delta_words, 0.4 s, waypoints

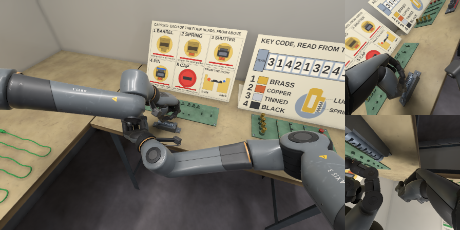R -142 404 415, -29 -46 84, -59 78 22, 0, tips 38 63 102, 25 42 64, 6 40 65, -13 37 59. L -14 452 417, 0 100 0, -74 0 -67, 0, tips 17 -38 107, 24 -50 109, 6 -44 66, -13 -41 59. Base. Head 6 46. Camera 1322, 0 72 69, 100 0 0

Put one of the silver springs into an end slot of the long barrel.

R right 0t499501499i500500499m500500500r500500500 L right 10 down 5 near 11 tipaway 0t501497499i500503497m500500500r500500500 B500500500
